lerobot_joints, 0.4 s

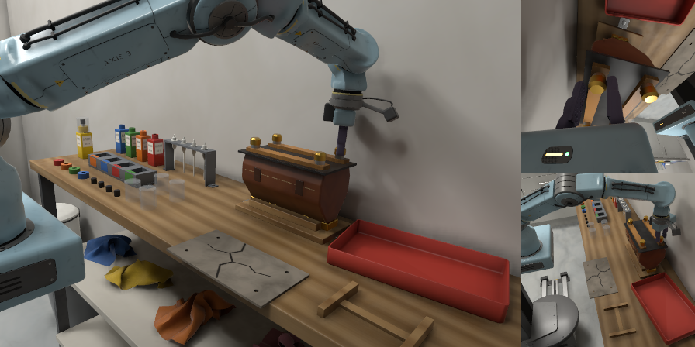R joints 42 59 44 59 -64 89 -149, 665 -270 187, 0 1 -100, -88 -47 0, 33. Torso joints 540. Base. Camera -27 -654 350, 72 63 -28, 67 -74 5
{"j1.pos": 42.2, "j2.pos": 59.4, "j3.pos": 44.0, "j4.pos": 58.6, "j5.pos": -64.2, "j6.pos": 89.2, "j7.pos": -148.6, "grip.pos": 45, "t1.pos": 540.4, "forward.pos": 0.0, "left.pos": 0.0, "turn_left.pos": 0.0}

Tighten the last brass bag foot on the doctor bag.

{"j1.pos": 44.0, "j2.pos": 61.8, "j3.pos": 50.5, "j4.pos": 57.4, "j5.pos": -71.3, "j6.pos": 92.6, "j7.pos": -159.5, "grip.pos": 45, "t1.pos": 540.7, "forward.pos": 0.0, "left.pos": -0.1, "turn_left.pos": 0.0}
